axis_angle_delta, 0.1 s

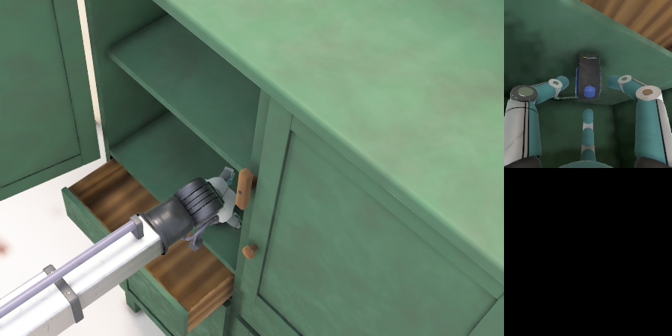R 177 -859 914, 32 -50 -81, 94 9 31, 66, tips 0 -41 147, 35 20 147, -35 21 147. Camera -446 -317 2176, 42 -41 -81, -62 -78 8

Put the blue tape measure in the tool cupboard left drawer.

position: 0.6 -0.9 -1.0; rotation: 0.80 0.60 -0.11 4.5; gripper: 6.6; thumb: 0.0 0.0 0.0; index: 0.0 0.0 0.0; middle: 0.0 0.0 0.0
